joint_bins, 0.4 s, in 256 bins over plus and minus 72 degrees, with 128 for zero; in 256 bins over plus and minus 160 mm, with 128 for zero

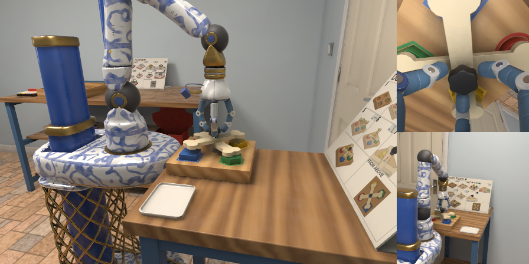R joints -18 -1 -21 128 0 53 -102, 371 -19 109, 0 0 -100, -16 99 0, 40, tips 0 -28 147, 25 14 146, -24 14 146. Torso joints 510. Base. Camera 524 -727 336, -26 91 -31, 96 27 -2

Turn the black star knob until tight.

128 128 128 128 128 128 49 72 128 128 128 128 128 128 128 128 128 128 128 128 128
